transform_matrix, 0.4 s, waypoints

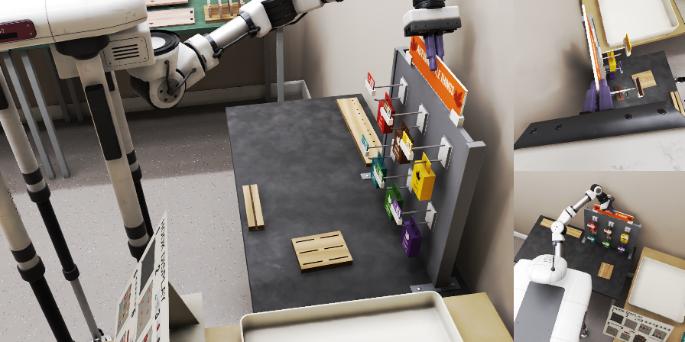R 837 -227 1213, -9 -63 -77, -99 14 1, 3. Base. Camera 210 -1151 1769, 17 76 -62, 97 -26 -5
matrix: -0.106 -0.990 -0.095 0.837 -0.764 0.142 -0.629 -0.227 0.636 0.006 -0.771 1.213; gripper: 0.003
base: 0.000 0.000 0.000

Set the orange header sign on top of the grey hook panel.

matrix: -0.113 -0.989 -0.100 0.837 -0.763 0.151 -0.629 -0.226 0.636 0.006 -0.771 1.205; gripper: 0.030
